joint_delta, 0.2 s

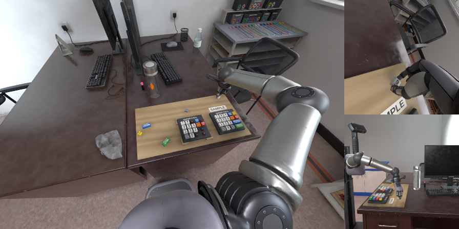R joints 118 55 38 77 84 62 -95, 550 -415 51, -8 15 -99, 45 -88 -17, 8, tips 13 23 104, 13 51 106, 5 37 57, -8 34 51. Torso joints 670. Base. Camera 122 -19 571, 56 -13 -82, -22 -97 0

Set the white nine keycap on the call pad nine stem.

R596576493682432526464492t501507498i501493498m500500499r500500499 B500500500
